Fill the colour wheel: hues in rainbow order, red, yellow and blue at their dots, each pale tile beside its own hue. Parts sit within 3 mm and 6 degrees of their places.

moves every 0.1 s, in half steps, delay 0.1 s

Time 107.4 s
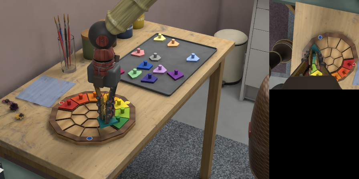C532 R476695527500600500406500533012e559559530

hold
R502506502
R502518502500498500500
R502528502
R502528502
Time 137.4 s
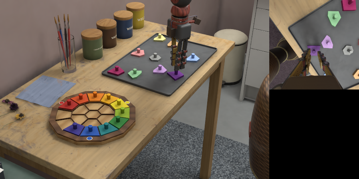C532 R541700620500600500449500586027e591548577

hold
hold
hold
R500496496
hold
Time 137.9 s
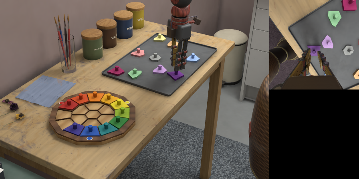C532 R541700620500600500449500586027e591548577

R500496496
hold
hold
R502508498
R500518496
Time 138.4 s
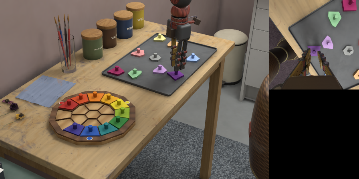C532 R541700619500600500449500586027e591548576

R500526496
R498524498
R502518498
R502510498
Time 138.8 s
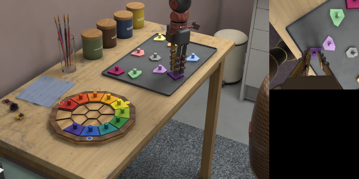C532 R541705619500600500449500586027e589551578

R502502498
hold
hold
R502496498500500500473
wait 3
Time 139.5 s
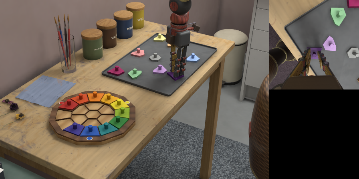C532 R541706619500600500449500586027e588552579

hold
hold
hold
hold
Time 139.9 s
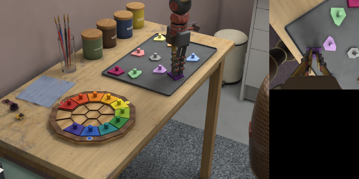C532 R541706619500600500449500586013e588552579

hold
hold
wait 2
R500490498
R500480498
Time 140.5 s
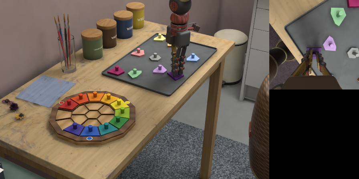C532 R541706619500600500449500586012e588552579

R498458496
R496442492
R483430482
R469432469
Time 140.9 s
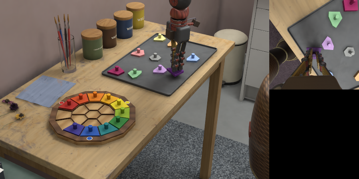C532 R540700619500600500449500586012e591548576

R449446453
R432464442500498500500
R416482426
R406492417498498500500
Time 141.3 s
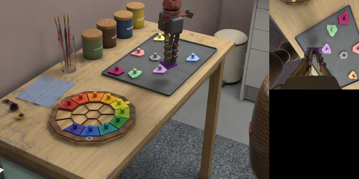C532 R531689611500600501449499586012e590543569

R397496411
R393498407498498502500
R393498407
R393496407
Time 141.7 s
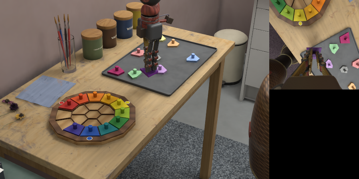C532 R510689594501600501448500585012e580547562

R393496407498498502500
R393496407
R391498409
R391498409
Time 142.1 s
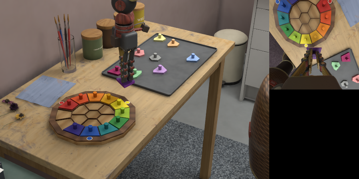C532 R489689575501600501447500585012e568553553

R393498409498498502500
R395496409
R395496413
R400496417500498504500
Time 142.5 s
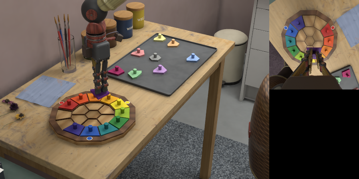C532 R467689557502600500446500584012e555563545

R410498425
R424496436
R443496452498500502500
R459496467
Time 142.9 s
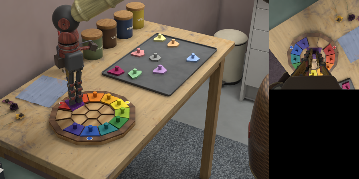C532 R448689541501600501445500584012e544576537

R477502481
R492508492
R498514500
R502518502
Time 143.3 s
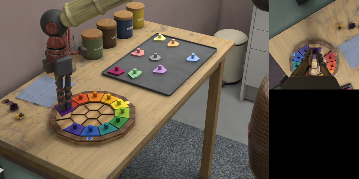C532 R441690536501600501445500584012e541582535

R502522502
R502518502
R502510502
R504500502
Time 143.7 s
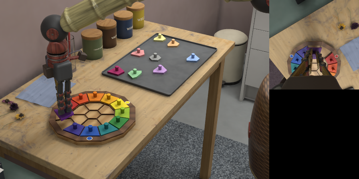C532 R441695536500600500445500584012e539585535

hold
hold
hold
hold
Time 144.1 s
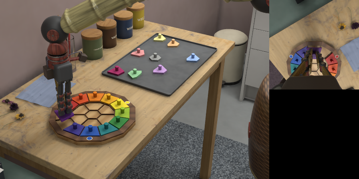C532 R441695536500600500445500584012e540585535

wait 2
R504496504
hold
R504496504
hold
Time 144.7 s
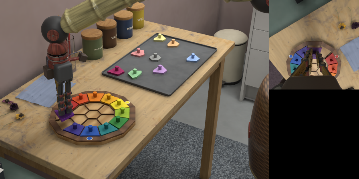C532 R441695536500600500445500584012e540585535

hold
R504506502
R504516502
R504526502
R502528502
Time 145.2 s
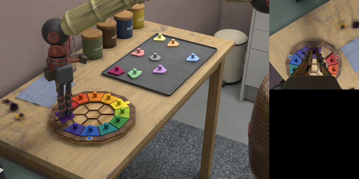C532 R441698536500600500445500584012e539586535

R504526502
R504520502
R504510500
R504506500
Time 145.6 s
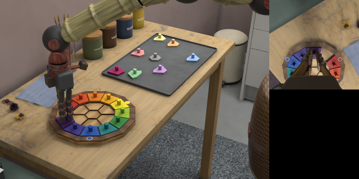C532 R441703536500600500445500584012e538589535

hold
hold
hold
hold
R504496502500500500515
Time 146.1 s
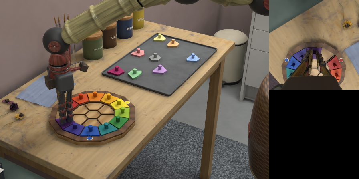C532 R441704536500600500445500584012e538589535

hold
hold
hold
hold
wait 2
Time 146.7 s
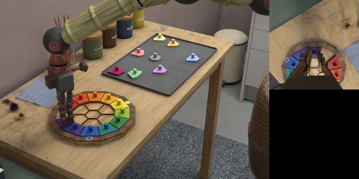C532 R442704536500600500445500584025e538590535

hold
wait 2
R502490502
R502484502
R504468504
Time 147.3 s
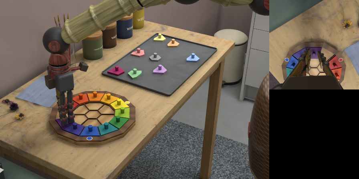C532 R441704536500600500445500584027e538589535

R508458510
R513450524
R521458539500502500500
R528470561500506500500
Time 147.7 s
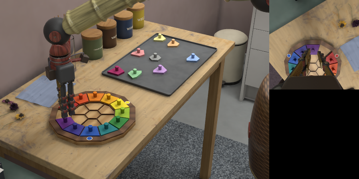C532 R443696539500600500445500584027e540585536

R538484581500508500500
R545492603500508500500
R551494615500508500500
R556496624500510500500
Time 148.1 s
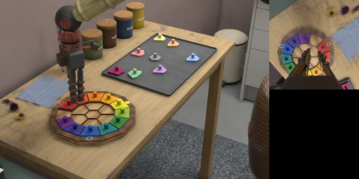C532 R450694556500600500450500586027e544578543

R560496626500510500500
R560496628500510500500
R558494628500510500500
R558496628502510498500
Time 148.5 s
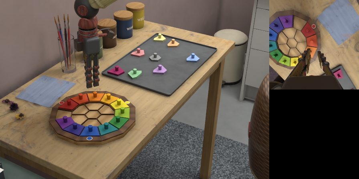C532 R461693581499600499456500590027e550572556

R558498628502510498500
R558498626502510498500
R556496622502510500500
R549494607502508500500
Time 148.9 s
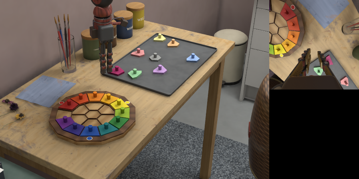C532 R472693607500600500462500593027e556571569

R543494591502506500500
R532496569502506500500
R523498549
R515504526
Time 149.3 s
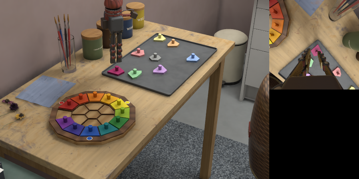C532 R480693624500600500466500594027e560571578

R508508512500502500500
R504516502
R502518500
R502520498
